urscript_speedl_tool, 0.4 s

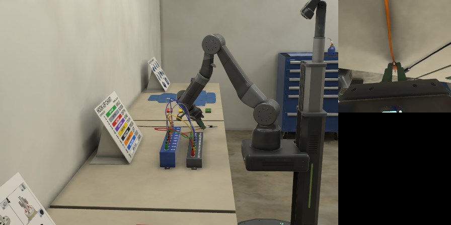R 179 658 2208, 50 82 27, -47 -1 88, 12. Base. Camera 1487, -1 25 97, 100 2 0

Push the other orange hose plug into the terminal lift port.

speedl(in_tool([-0.092, 0.003, -0.200, 0.05, 0.80, 0.35]), a=5)
rq_move(255)
set_base([0.000, 0.000, 0.000])
